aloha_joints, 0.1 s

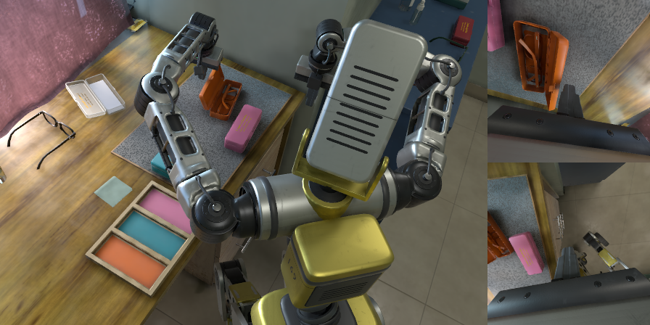R joints 109 36 -87 104 -71 100 -73, 399 -120 172, 0 -1 -100, -58 -81 0, 0. L joints 104 18 -107 55 -77 75 5, 628 135 98, 23 -6 -97, 49 87 6, 0. Torso joints 235. Base. Camera -368 340 961, 58 -22 -78, -24 -97 10
[1.820, 0.313, -1.863, 0.955, -1.335, 1.311, 0.089, 0.00, 1.908, 0.624, -1.511, 1.823, -1.238, 1.752, -1.282, 0.00, 0.235, 0.000, 0.000, 0.000]

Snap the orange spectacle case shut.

[1.822, 0.312, -1.867, 1.010, -1.347, 1.296, 0.145, 0.00, 1.908, 0.625, -1.511, 1.824, -1.238, 1.752, -1.282, 0.00, 0.235, 0.000, 0.000, 0.000]
